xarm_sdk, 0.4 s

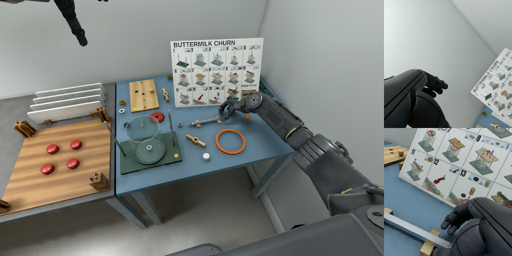R 635 -299 35, 0 44 -90, 100 -1 0, 28, tips 12 19 105, 20 59 105, 5 60 105, -9 34 55, -18 33 50. L 525 67 521, 37 -21 -91, -78 46 -42, 81, tips 13 10 103, 18 -89 104, 3 -90 105, -11 -90 102, -24 -88 86. Base. Camera 127 -19 657, 60 -15 -79, -25 -97 0
right.set_servo_cartesian([634.7, -298.5, 35.2, -180.0, -26.4, 89.7])
right.set_gripper_position(295)
right.move_thumb(12.2, 19.0, 104.7)
right.move_index(19.8, 59.4, 105.3)
right.move_middle(4.9, 59.8, 105.3)
right.move_ring(-8.7, 34.3, 55.0)
right.move_little(-18.2, 32.8, 49.8)
left.set_servo_cartesian([525.2, 66.5, 521.2, -155.0, 0.3, -120.1])
left.set_gripper_position(850)
left.move_thumb(12.6, 10.3, 103.3)
left.move_index(17.7, -89.0, 104.2)
left.move_middle(3.3, -89.5, 105.2)
left.move_ring(-10.5, -90.1, 102.1)
left.move_little(-23.6, -87.9, 85.7)
base.move(0.0, 0.0, 0.0)

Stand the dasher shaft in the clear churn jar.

right.set_servo_cartesian([635.0, -298.4, 21.7, -180.1, -26.3, 89.7])
right.set_gripper_position(135)
right.move_thumb(12.2, 27.7, 104.8)
right.move_index(19.8, 51.2, 105.3)
right.move_middle(4.9, 51.6, 105.4)
right.move_ring(-8.8, 34.3, 54.3)
right.move_little(-18.2, 32.8, 49.2)
left.set_servo_cartesian([525.3, 66.6, 521.2, -155.0, 0.3, -120.1])
base.move(0.1, -0.1, 0.0)
